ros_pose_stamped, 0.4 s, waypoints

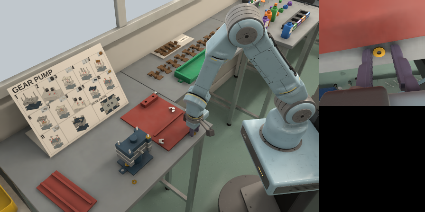R 411 -64 12, 0 0 -100, -74 -67 0, 26. Base. Camera 641 688 884, -9 -73 -68, -99 12 0
pose: {position: {x: 0.4112, y: -0.0636, z: 0.0124}, orientation: {x: 0.914, y: -0.405, z: 0.001, w: 0.000}}
gripper: {position: 0.0264}
base: {forward: 0.0000, left: 0.0000, turn_left: 0.000}

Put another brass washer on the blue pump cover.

pose: {position: {x: 0.4112, y: -0.0638, z: 0.0126}, orientation: {x: 0.914, y: -0.405, z: 0.001, w: 0.001}}
gripper: {position: 0.0004}
base: {forward: -0.0001, left: 0.0000, turn_left: 0.000}
